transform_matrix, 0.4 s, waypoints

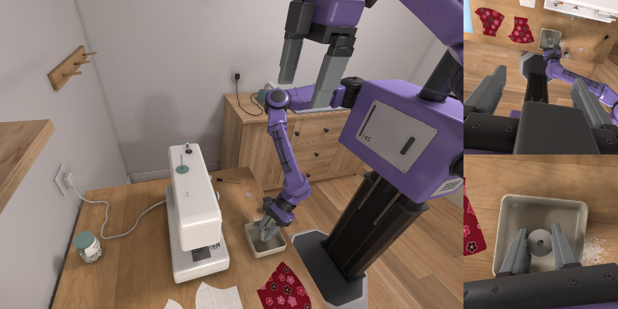R 483 7 43, 48 14 -87, 29 -96 0, 31. L 547 73 597, 0 0 -100, 0 -100 0, 94. Camera 773 369 711, -28 -75 -60, -95 30 7
right matrix: 0.829 0.288 0.479 0.483 0.250 -0.958 0.143 0.007 0.500 0.001 -0.866 0.043; gripper: 0.031
left matrix: 1.000 -0.001 0.002 0.547 -0.001 -1.000 0.000 0.073 0.002 0.000 -1.000 0.597; gripper: 0.094

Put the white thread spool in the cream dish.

right matrix: 0.831 0.288 0.477 0.483 0.250 -0.958 0.143 0.007 0.498 0.000 -0.867 0.042; gripper: 0.055
left matrix: 1.000 -0.001 0.002 0.548 -0.001 -1.000 0.000 0.074 0.002 0.000 -1.000 0.597
